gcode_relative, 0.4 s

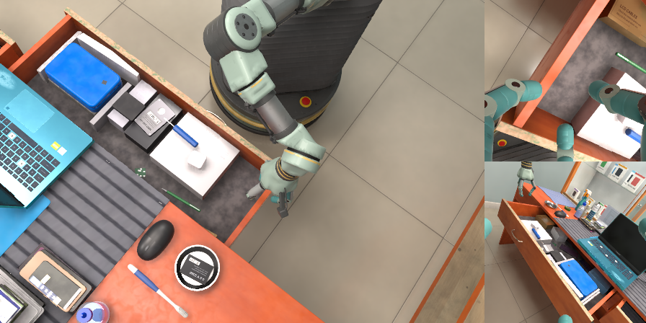R 452 -124 401, 2 99 -12, 100 -2 -2, 142, tips 0 -82 147, 71 41 147, -71 41 147. L 238 673 172, 23 6 -97, 90 36 24, 51, tips 0 34 147, 29 -17 147, -29 -17 147. Camera 437 941 1321, -13 -29 -95, -99 14 9

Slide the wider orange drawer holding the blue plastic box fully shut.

T2 G91 G1 X-42.2 Y-50.4 Z-8.8 A-5.4 B-2.2 C14.9 S51.1
